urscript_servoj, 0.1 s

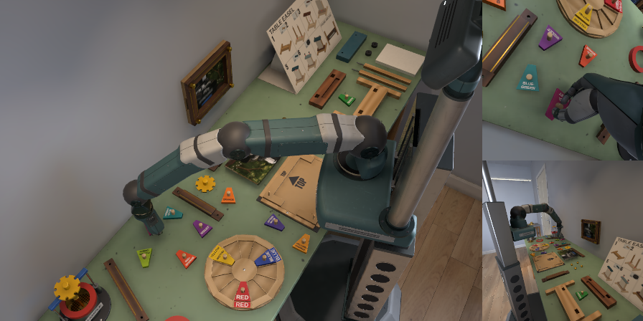R joints -21 78 52 50 -128, 677 199 52, 52 -31 -80, -68 42 -60, 0, tips 19 38 123, 18 60 109, 6 44 74. Torso joints 765. Base. Camera 128 846 1424, 19 -57 -80, -96 -27 -3
servoj([-0.3670, 1.3590, 0.8990, 0.8799, -2.2279])
rq_move(255)
set_thumb([0.019, 0.038, 0.123])
set_index([0.018, 0.060, 0.109])
set_middle([0.006, 0.044, 0.074])
set_torso([0.765])
set_base([0.000, 0.000, 0.0000])

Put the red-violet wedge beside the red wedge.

servoj([-0.3927, 1.2334, 1.0754, 0.8347, -2.1849])
set_thumb([0.020, 0.045, 0.121])
set_index([0.018, 0.057, 0.108])
set_base([0.000, 0.000, -0.0004])
